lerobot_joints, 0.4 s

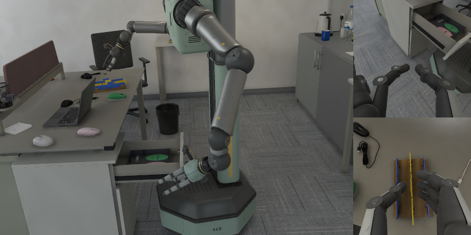R joints -20 60 33 82 -64 -8 141, 478 -644 340, 59 8 -80, 14 -99 0, 18, tips 0 -19 145, 23 17 146, 0 17 146, -23 17 146. L joints -48 61 4 64 -38 56 91, 209 537 173, 53 -63 -57, -77 -64 0, 9, tips 0 15 145, 23 -102 129, 0 -12 147, -23 -99 132. Torso joints 657. Base. Camera 358 1745 912, -12 -92 -38, -99 15 -6
{"right_j1.pos": -19.5, "right_j2.pos": 60.1, "right_j3.pos": 32.7, "right_j4.pos": 82.0, "right_j5.pos": -63.9, "right_j6.pos": -8.5, "right_j7.pos": 141.2, "right_grip.pos": 14, "right_thumb_x.pos": 0.0, "right_thumb_y.pos": -18.9, "right_thumb_z.pos": 144.7, "right_index_x.pos": 23.0, "right_index_y.pos": 16.5, "right_index_z.pos": 146.5, "right_middle_x.pos": 0.0, "right_middle_y.pos": 16.5, "right_middle_z.pos": 146.5, "right_ring_x.pos": -23.0, "right_ring_y.pos": 16.5, "right_ring_z.pos": 146.5, "left_j1.pos": -48.1, "left_j2.pos": 61.2, "left_j3.pos": 4.2, "left_j4.pos": 64.2, "left_j5.pos": -38.4, "left_j6.pos": 56.2, "left_j7.pos": 91.3, "left_grip.pos": 8, "left_thumb_x.pos": 0.0, "left_thumb_y.pos": 14.7, "left_thumb_z.pos": 145.2, "left_index_x.pos": 23.0, "left_index_y.pos": -102.3, "left_index_z.pos": 128.8, "left_middle_x.pos": 0.0, "left_middle_y.pos": -12.5, "left_middle_z.pos": 146.7, "left_ring_x.pos": -23.0, "left_ring_y.pos": -99.0, "left_ring_z.pos": 132.3, "t1.pos": 657.3, "forward.pos": 0.0, "left.pos": 0.0, "turn_left.pos": 0.0}

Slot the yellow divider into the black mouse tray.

{"right_j1.pos": -18.4, "right_j2.pos": 58.1, "right_j3.pos": 29.5, "right_j4.pos": 80.9, "right_j5.pos": -60.5, "right_j6.pos": -9.7, "right_j7.pos": 139.2, "right_grip.pos": 9, "right_thumb_x.pos": 0.0, "right_thumb_y.pos": -14.3, "right_thumb_z.pos": 143.7, "right_index_x.pos": 23.0, "right_index_y.pos": 13.9, "right_index_z.pos": 146.0, "right_middle_x.pos": 0.0, "right_middle_y.pos": 13.9, "right_middle_z.pos": 146.0, "right_ring_x.pos": -23.0, "right_ring_y.pos": 13.9, "right_ring_z.pos": 146.0, "left_j1.pos": -48.2, "left_j2.pos": 61.2, "left_j3.pos": 4.3, "left_j4.pos": 64.2, "left_j5.pos": -38.4, "left_j6.pos": 56.2, "left_j7.pos": 91.3, "left_grip.pos": 8, "left_thumb_x.pos": 0.0, "left_thumb_y.pos": 15.2, "left_thumb_z.pos": 145.3, "left_index_x.pos": 23.0, "left_index_y.pos": -102.4, "left_index_z.pos": 128.7, "left_middle_x.pos": 0.0, "left_middle_y.pos": -12.8, "left_middle_z.pos": 146.9, "left_ring_x.pos": -23.0, "left_ring_y.pos": -103.5, "left_ring_z.pos": 129.0, "t1.pos": 657.3, "forward.pos": 0.2, "left.pos": 0.1, "turn_left.pos": 0.0}
